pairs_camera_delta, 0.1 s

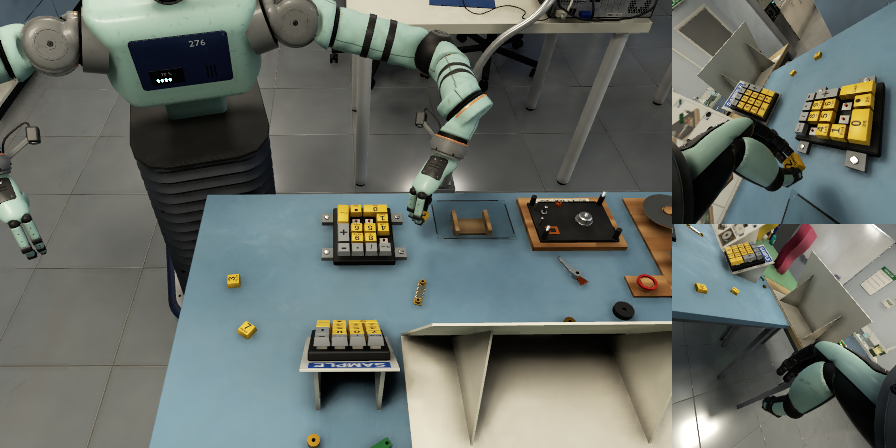R -482 27 868, 3 71 70, 52 59 -62, 32, tips 13 17 105, 18 62 105, 3 62 106. L 154 -21 987, 0 72 70, 54 -58 60, 16, tips 13 -24 104, 17 -53 106, 3 -53 105. Base. Camera 1575, 0 -69 -72

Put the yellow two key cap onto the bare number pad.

R: position x=+0 y=+0 z=+0 thumb thumb_x=+0 thumb_y=+0 thumb_z=+0 index index_x=+0 index_y=+1 index_z=+0 middle middle_x=+0 middle_y=+0 middle_z=+0 | L: position x=-26 y=-5 z=+6 rotation rx=+0.4 ry=+10.9 rz=+12.3 grip=-15 thumb thumb_x=+1 thumb_y=-11 thumb_z=-4 index index_x=+0 index_y=+8 index_z=-2 middle middle_x=+0 middle_y=+4 middle_z=-1 | base forward=+0 left=+0 turn_left=+0.0
